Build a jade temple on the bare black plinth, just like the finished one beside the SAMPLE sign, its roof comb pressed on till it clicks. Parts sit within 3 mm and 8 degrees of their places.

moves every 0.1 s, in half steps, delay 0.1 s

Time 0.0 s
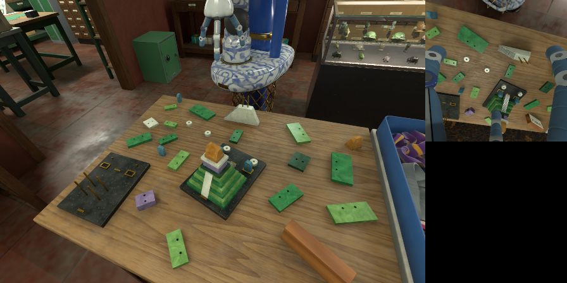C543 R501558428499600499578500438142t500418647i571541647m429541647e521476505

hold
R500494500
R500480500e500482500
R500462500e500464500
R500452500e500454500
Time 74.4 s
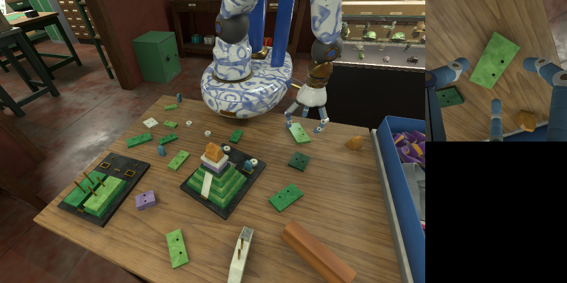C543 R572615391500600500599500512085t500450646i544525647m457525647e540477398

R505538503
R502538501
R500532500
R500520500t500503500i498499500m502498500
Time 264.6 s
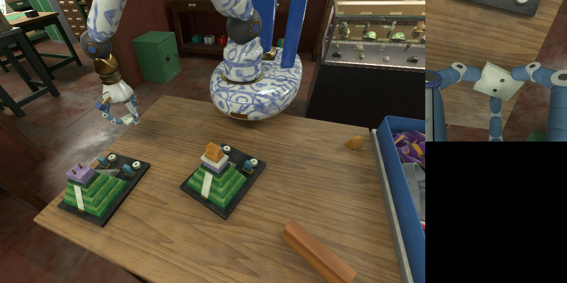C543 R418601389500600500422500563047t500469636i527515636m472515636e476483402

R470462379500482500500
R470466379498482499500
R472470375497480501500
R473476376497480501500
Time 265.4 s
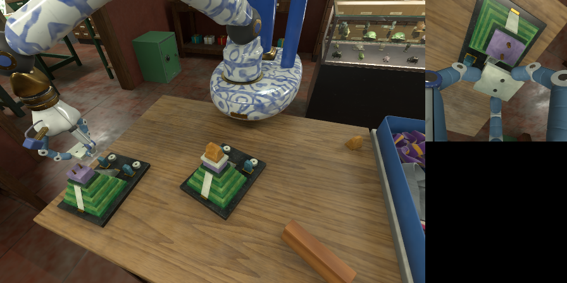C543 R406588339500600501408500540047t500469636i527515636m472515636e471503382

R493508477
Rt500504499m512497496
hold
R500498500i488497496
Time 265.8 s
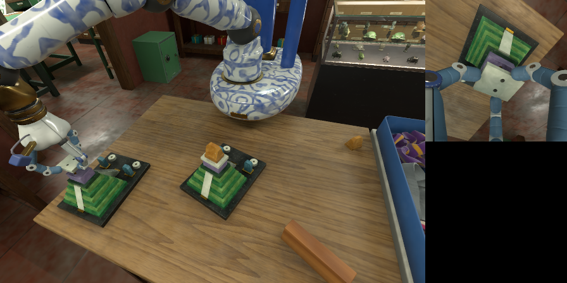C543 R405590332500600500407500537047t500469636i527515636m473515636e468510380

hold
R501500498499500502500
R503500499500500504500i488496495
R503500499501500507500
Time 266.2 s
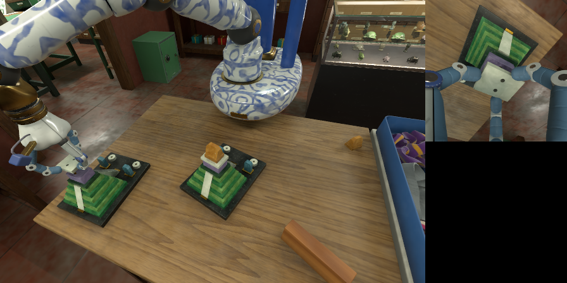C543 R405590332499600499407499537047t500469636i527516636m473516637e469509380

R503500499501500507500
R500504500
R500508500i488497495
R500510500
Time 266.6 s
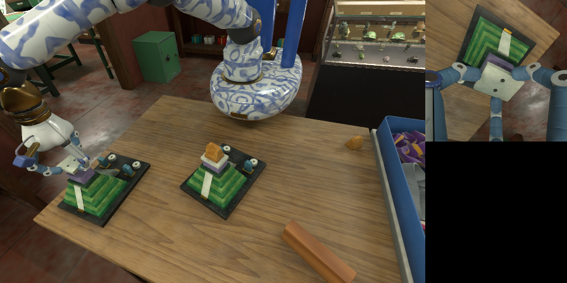C543 R405591332495600500407496537047t500469636i527516636m473516637e471507379

R502510501
R502510501m512497495
R500510500
R500510500
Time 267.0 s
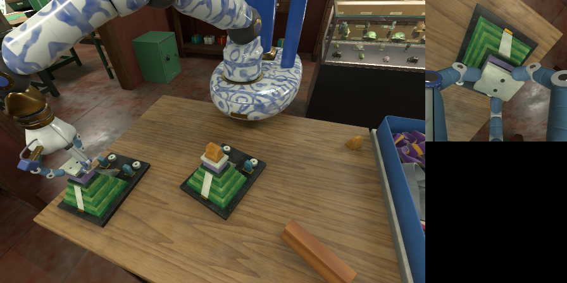C543 R405593332496600500407496537047t500469636i527516636m473516637e471508379

R500510500
R500510500
R500510500
R500510500
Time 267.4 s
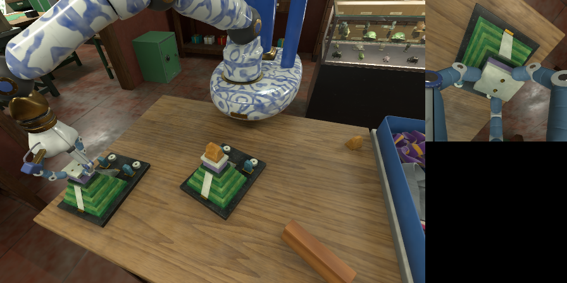C543 R405595332495600500407496537047t500469636i527516636m473516637e470509378

R500508500
R500504500
hold
Ri487497495
hold
R500500500t500503499
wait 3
Ri489497496m511497497
Rt500501500i495499499m505499499
Rt500499500i500500501m500500501
Rt500499502i501500502m499500502
Rt500499502i501501503m499501503
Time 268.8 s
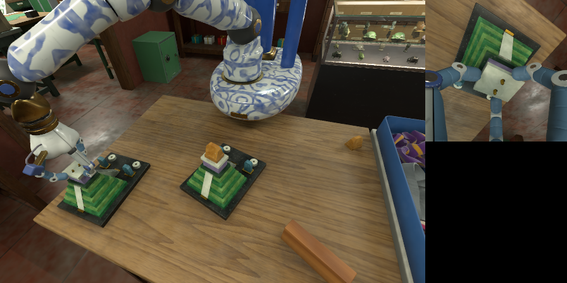C543 R405596332495600500407496537049t500469636i528516637m471516637e470509378

Rt500498503i501501503m499501503
Rt500497503i501501503m499501503
Ri501501502m499501502
Rt500498502i501501500m499501501
Rt500498500i502501499m499501499
R500498500t500498499m498501499
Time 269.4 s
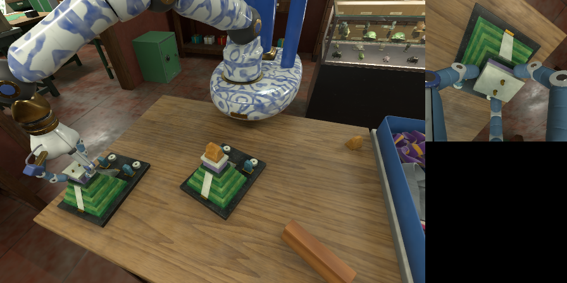C543 R405597332495600500407496537055t500465641i531518641m469518641e470509378

R502482501t500497500i502501500
R505462503t500499499i500500498m499500498
R530440508500496500500t500503495i497498494m503498494
R557426510500494500500t500504494
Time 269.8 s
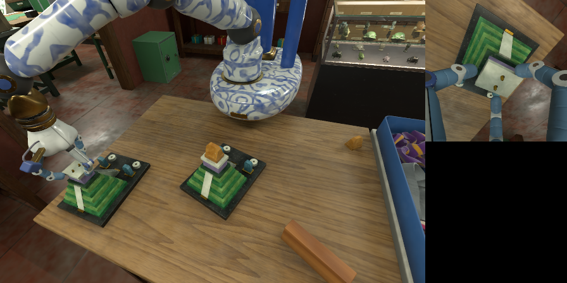C543 R406593332495600500407496537059t500462640i532519640m468519640e471507379

R590428517501492498500t500503495i497498494m504498494
R609444522503490499500i498499497m502499497
R621462525503488499500t500501498
R627474526502486496500t500502500m501500500
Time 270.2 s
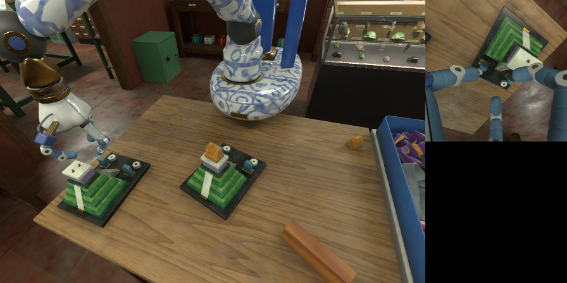C543 R422579335495600499405496532049t500467634i528516633m472516633e484489384

R632482526502486496500t500501502i495497498m505497498
R629488527504488497500t500500501i500499500m501500500
R630494525504488497500t500500499i501500500m499501500
R630500525502488496500
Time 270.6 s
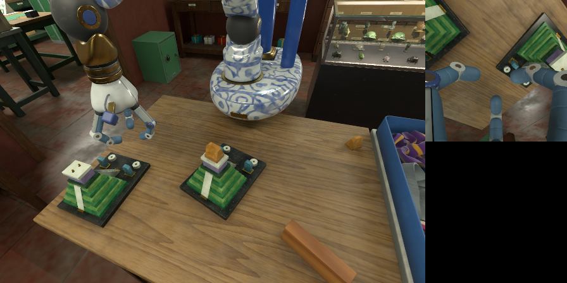C543 R449575341496600499403496523044t500468635i525515632m475514632e500475393

R629502527501488498500
R629506527503488499500m499500500
R629508527504486497500
R627510526502486496500
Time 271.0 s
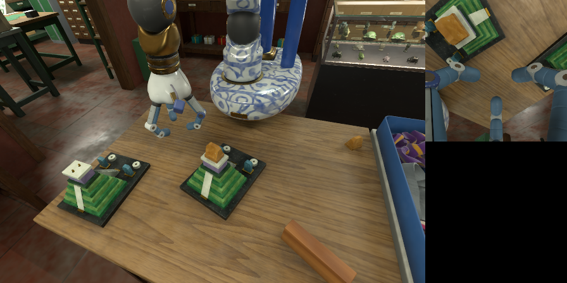C543 R476576346496600499401496514048t500468633i527515632m473516632e512467404

R629512527502486496500
R629514527502488496500
R626518525501488498500
R627520526501488498500
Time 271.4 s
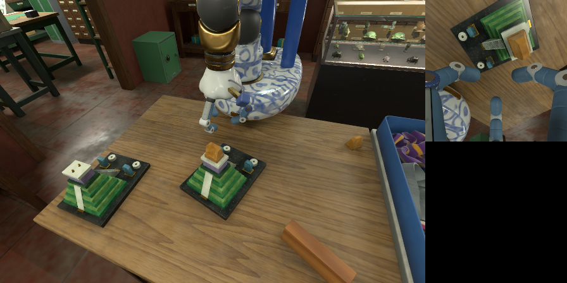C543 R503578351497600500400497504048t500468633i528515632m472516632e519464412

R627520526501488498500
R626522525502488496500
R627524526502488496500
R626524525501488498500
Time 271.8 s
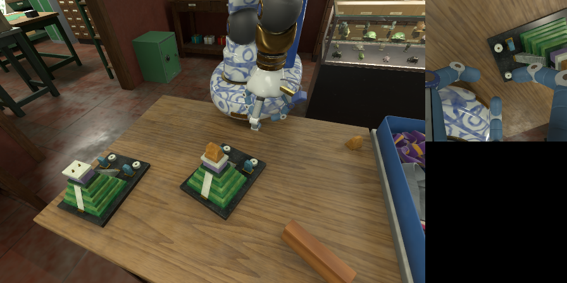C543 R529583357497600500400497495048t500468633i528515632m472516632e524464415

R626526525501488498500
R624528524500488496500
R626532525500486496500
R626534525499486497500
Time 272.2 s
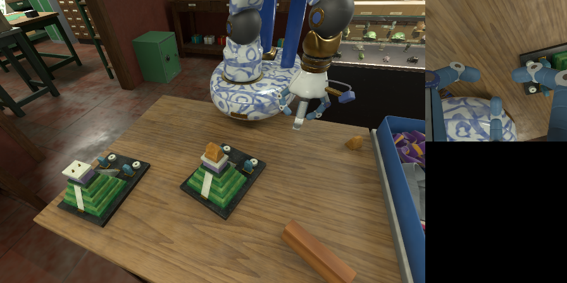C543 R555588362498600500401498487048t500468633i528515632m472516632e532465411

R626536525501488498500
R624538524502488496500
R622544523500488496500
R620548523499488497500
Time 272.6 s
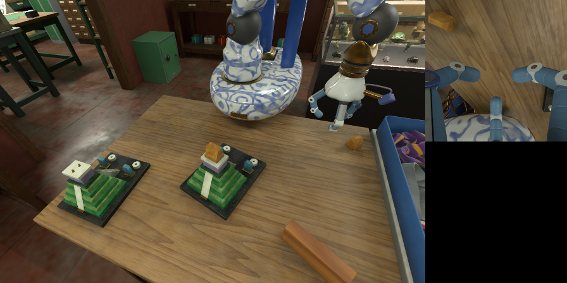C543 R581596367498600500403498478048t500468633i528515632m472516632e545471403

R612552521499490497500
R600556519499490497500
R569552513
R540544508499496497500
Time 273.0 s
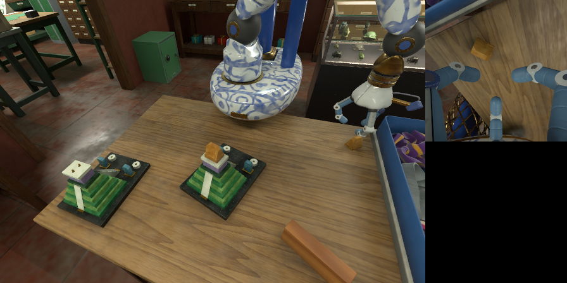C543 R604606372499600500405499470048t500468633i528515632m472516632e561481399

R519528502
hold
hold
hold
